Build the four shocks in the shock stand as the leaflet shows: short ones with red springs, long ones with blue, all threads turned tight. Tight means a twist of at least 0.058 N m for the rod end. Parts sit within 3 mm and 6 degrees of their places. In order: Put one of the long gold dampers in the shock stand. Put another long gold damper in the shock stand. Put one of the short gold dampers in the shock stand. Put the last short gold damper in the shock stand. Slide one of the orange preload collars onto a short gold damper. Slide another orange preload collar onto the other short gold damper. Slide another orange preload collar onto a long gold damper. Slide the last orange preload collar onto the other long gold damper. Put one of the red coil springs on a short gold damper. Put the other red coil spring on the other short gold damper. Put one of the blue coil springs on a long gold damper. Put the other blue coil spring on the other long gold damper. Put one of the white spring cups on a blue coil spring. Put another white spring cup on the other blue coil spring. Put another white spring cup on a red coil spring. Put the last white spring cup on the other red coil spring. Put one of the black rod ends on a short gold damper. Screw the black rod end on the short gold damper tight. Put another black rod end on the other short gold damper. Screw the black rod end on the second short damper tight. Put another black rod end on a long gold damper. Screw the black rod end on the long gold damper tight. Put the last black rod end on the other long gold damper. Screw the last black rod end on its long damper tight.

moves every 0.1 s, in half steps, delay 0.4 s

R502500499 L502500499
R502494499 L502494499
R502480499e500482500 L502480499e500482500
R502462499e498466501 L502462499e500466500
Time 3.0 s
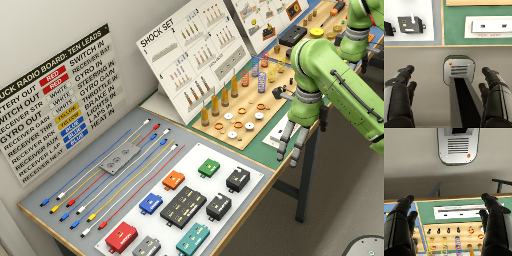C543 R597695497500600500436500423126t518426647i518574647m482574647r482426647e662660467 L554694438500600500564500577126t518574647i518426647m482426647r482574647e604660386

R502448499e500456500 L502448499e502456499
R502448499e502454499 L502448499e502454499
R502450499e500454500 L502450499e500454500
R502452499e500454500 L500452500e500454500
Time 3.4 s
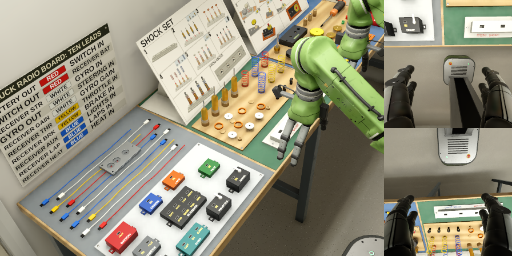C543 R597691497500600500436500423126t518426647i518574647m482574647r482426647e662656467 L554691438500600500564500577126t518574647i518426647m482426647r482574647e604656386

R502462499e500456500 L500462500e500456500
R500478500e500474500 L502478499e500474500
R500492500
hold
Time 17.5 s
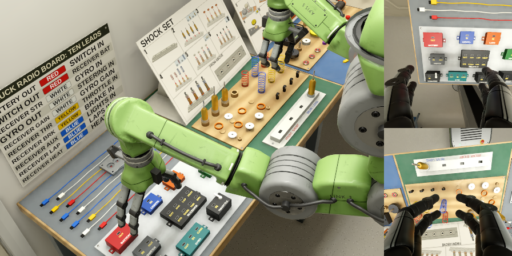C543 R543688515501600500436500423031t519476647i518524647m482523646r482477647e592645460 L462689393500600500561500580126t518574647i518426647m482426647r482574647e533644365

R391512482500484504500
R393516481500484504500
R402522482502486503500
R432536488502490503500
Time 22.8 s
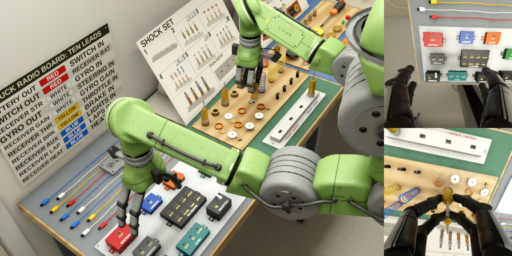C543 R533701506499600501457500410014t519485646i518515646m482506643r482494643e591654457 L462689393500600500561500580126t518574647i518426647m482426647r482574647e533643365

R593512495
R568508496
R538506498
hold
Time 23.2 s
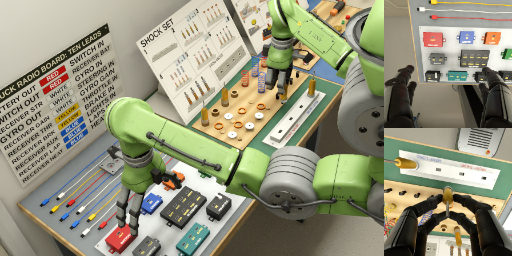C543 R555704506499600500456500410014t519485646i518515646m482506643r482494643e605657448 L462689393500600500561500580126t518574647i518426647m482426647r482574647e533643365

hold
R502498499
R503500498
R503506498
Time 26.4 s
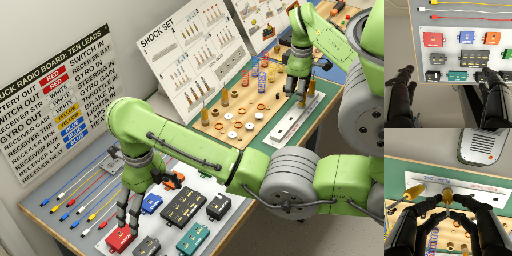C543 R564710505500600500456500410018t519483647i518518647m482508643r482492643e610659444 L462689393500600500561500580126t518574647i518426647m482426647r482574647e533644365

R397482523m500507502r500493502
R387504526m500505501r500496501
R386512525m500503501
R388514524
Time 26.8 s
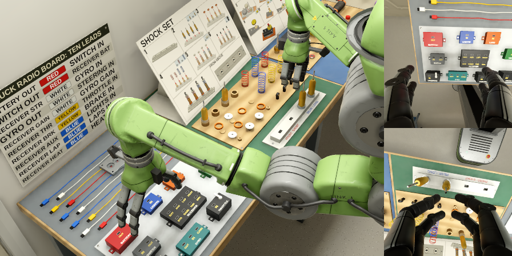C543 R557695507500600500456500410030t519477647i518523647m482518645r482482645e603653451 L463689392500600500561500580126t518574647i518426647m482426647r482574647e533644365

R390514523
R390514523
R392514523
R411520519
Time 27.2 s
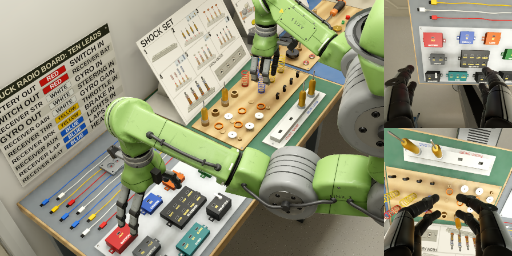C543 R534697512501600499456500410032t519476647i518524647m482523646r482477646e586650462 L462689393500600500561500580126t518574647i518426647m482426647r482574647e533644365

R438524514
R471518506
R492506502
hold
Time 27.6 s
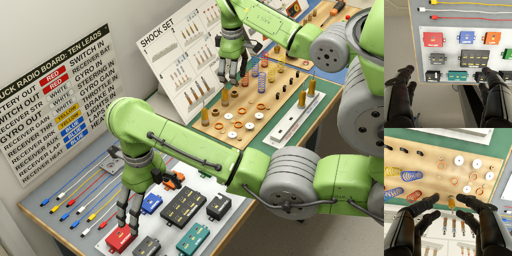C543 R511700517501600499456500410032t519476647i518524647m482524646r482477646e570643470 L462689393500600500561500580126t518574647i518426647m482426647r482574647e533644365

hold
hold
hold
R500524500
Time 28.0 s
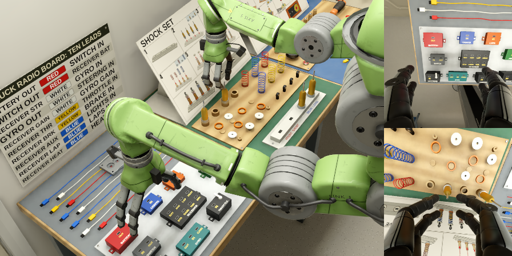C543 R505703518501600500456500410032t519476647i518524647m482524646r482477646e567642472 L462689393500600500561500580126t518574647i518426647m482426647r482574647e533644365

R500546500
R503556498
R502548499
R503530498
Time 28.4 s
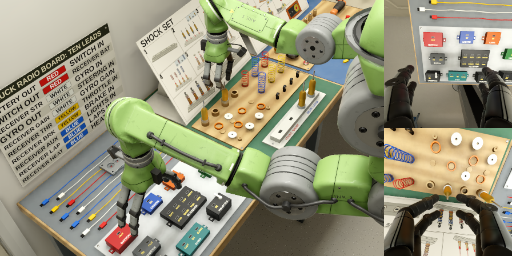C543 R505703518500600500456500410032t519476647i518524647m482524646r482477646e567642472 L462689393500600500561500580126t518574647i518426647m482426647r482574647e533644365

hold
hold
hold
hold
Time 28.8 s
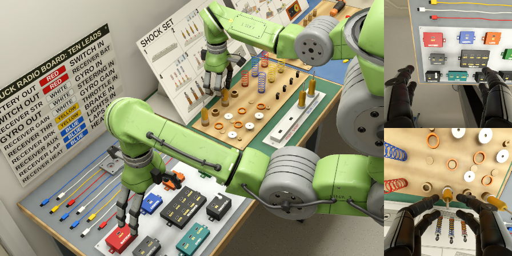C543 R505714518500600500456500410032t519476647i518524647m482524646r482476646e567644472 L462689393500600500561500580126t518574647i518426647m482426647r482574647e533644365

Rt500503500i500497500m500497500r500502500
Rt500508500i500492500m500492500r500508500
Rt500501500i500498500m500498500r500502500
Rt500505499i500492498m500492498r500508498
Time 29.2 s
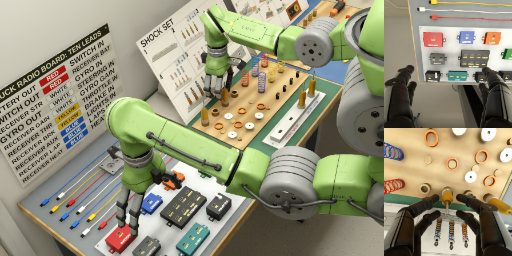C543 R505714518500600500456500410031t519476647i518524647m482524646r482477646e567644472 L462689393500600500561500580126t518574647i518426647m482426647r482574647e533644365

Rt500504500i500496500m500497500r500503500
Ri500496500m500496500r500504500
Rt500499500i500502501m500497501r500502501
Rt500502499i500498499m500499500r500501500
Rt500506498i500491497m500493498r500506498
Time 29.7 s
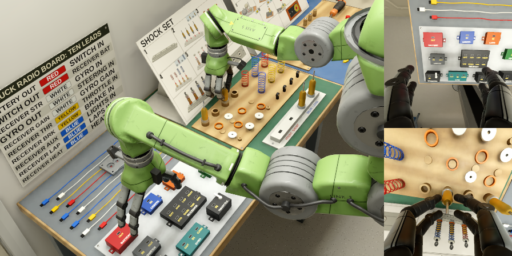C543 R505714518500600500456500410020t519482646i518517646m482517646r482483646e567644472 L462689393500600500561500580126t518574647i518426647m482426647r482574647e533644365

Rt500511496i500484494m500488495r500512495
R503496501t500512496i500483493m500486494r500514494
R503486501t500512495i500483493
R503472501
R503460498
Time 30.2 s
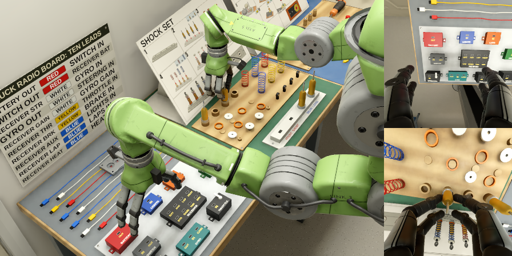C543 R505714518500600500456500410016t519484646i518516646m482512645r482488645e567644472 L462689393500600500561500580126t518574647i518426647m482426647r482574647e533644365

R507454496
R522454486
R542460477
R569480463
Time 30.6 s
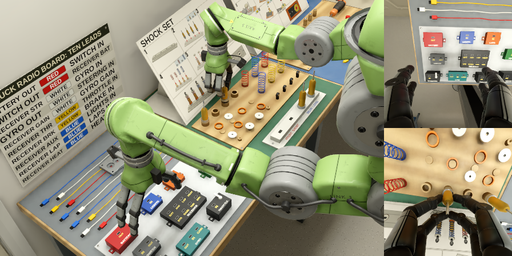C543 R505711518500600500456500410014t519485646i518515646m482506643r482494643e567644472 L462689393500600500561500580126t518574647i518426647m482426647r482574647e533644365

R587500454
R597512448
R597514448
R595516449
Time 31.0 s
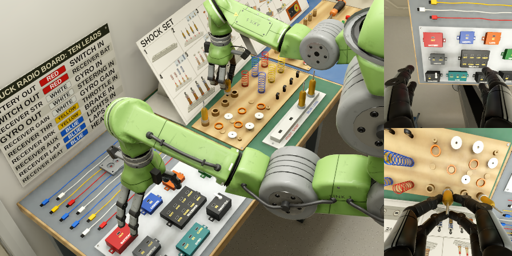C543 R510702515499600501456500410014t519485646i518515646m482506643r482494643e574648467 L462689393500600500561500580126t518574647i518426647m482426647r482574647e533643365

R595516449
R595516449
R594514450
R580512458e561502451 Le498502501
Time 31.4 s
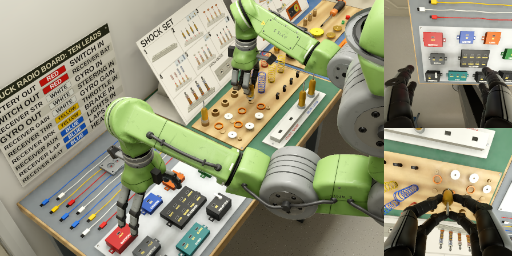C543 R529704505499600501456500410014t519485646i518515646m482506643r482494643e591657456 L463689392500600500561500580126t518574647i518426647m482426647r482574647e533643365

R560510468
R534506482
hold
hold
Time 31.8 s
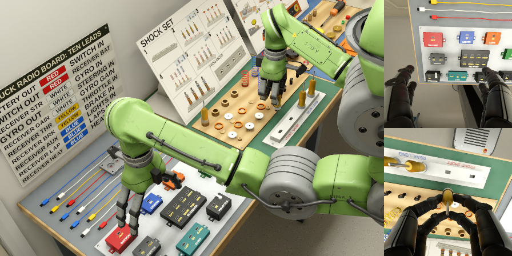C543 R548707496499600501456500410014t519485646i518515646m482506643r482494643e607661444 L462689393500600500561500580126t518574647i518426647m482426647r482574647e533644365

hold
R502506499
R503512498
R503514498
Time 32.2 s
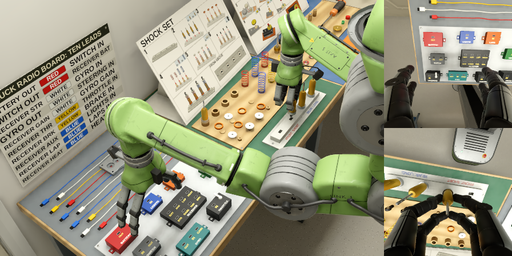C543 R554708492500600500456500410014t519485646i518515646m482506643r482494643e610661441 L462689393500600500561500580126t518574647i518426647m482426647r482574647e532644365

R503512498
R502510499
R502508499
R502508499
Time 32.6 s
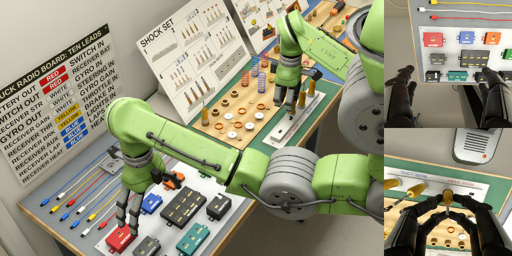C543 R554710492500600500456500410014t519485646i518515646m482506643r482494643e610661441 L462689393500600500561500580126t518574647i518426647m482426647r482574647e533644365

R502508499
R502510499e498514501
R502510499e498514501
Re498508501
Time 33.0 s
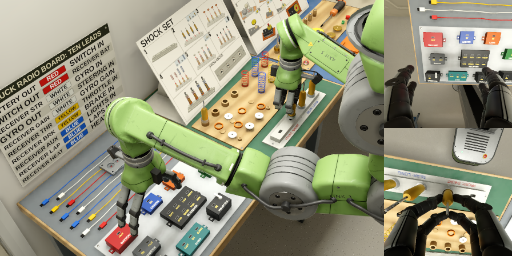C543 R554712492500600500456500410014t519485646i518515646m482506643r482494643e610662441 L462689393500600500561500580126t518574647i518426647m482426647r482574647e533644365

hold
hold
hold
Rt500506498i500491497m500497499r500503499
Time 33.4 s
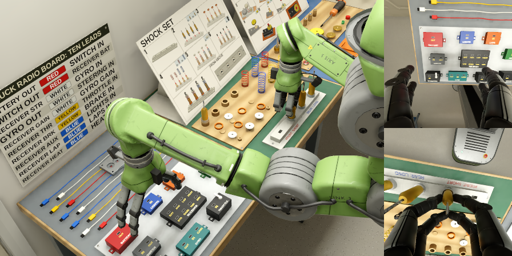C543 R554714492500600500456500410014t519485646i518515646m482506643r482494643e610664441 L462689393500600500561500579126t518574647i518426647m482426647r482574647e532644365

Rt500501500i500499500m500499500r500501500
Rt500499500i500501500m500501500r500499500
R502496499t500498500i500501500m500502500r500498500
R502474499t500498500i500502500m500502500r500498500
R497446499t500498500i500502500m500503500r500497500
R479422501t500494500i500507500m500511502r500489502
R457418503i500506500m500513503r500488503
R428438504m500512503r500489503
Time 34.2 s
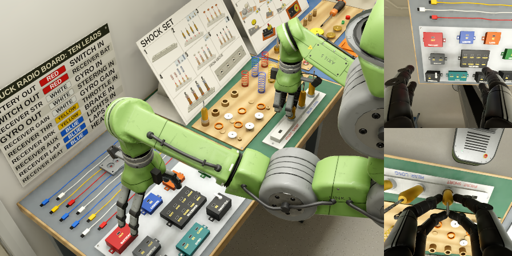C543 R554714492500600500456500410019t519483647i518517647m482508643r482492643e610663441 L462689393500600500561500580126t518574647i518426647m482426647r482574647e532644365

R405466506r500493502
R392488507m500504501
R389498506m500502500
R389502506r500498500
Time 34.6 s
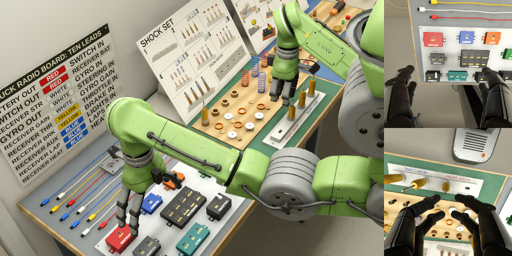C543 R548699493500600500456500410030t519477647i518523647m482518646r482482645e603657446 L463689392500600500561500580126t518574647i518426647m482426647r482574647e532644365

R391502505m500501500
R391502505r500499500
R392502507
R392504507
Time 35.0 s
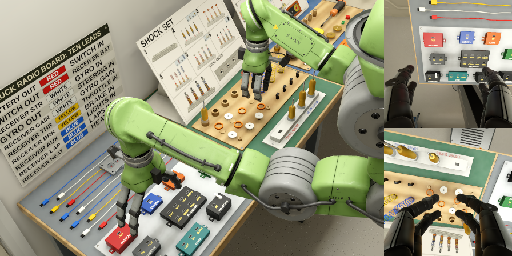C543 R526697494501600500456500410032t519476647i518524647m482523647r482477647e586653454 L462689393500600500561500580126t518574647i518426647m482426647r482574647e533644365

R396508507
R421522506
R453534503
R484528500
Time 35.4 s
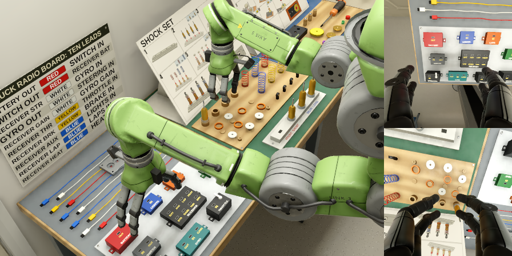C543 R503697495501600500456500410032t519476647i518524647m482524647r482476647e567646460 L462689392500600500561500580126t518574647i518426647m482426647r482574647e533644365

hold
R504500500
hold
R503504501
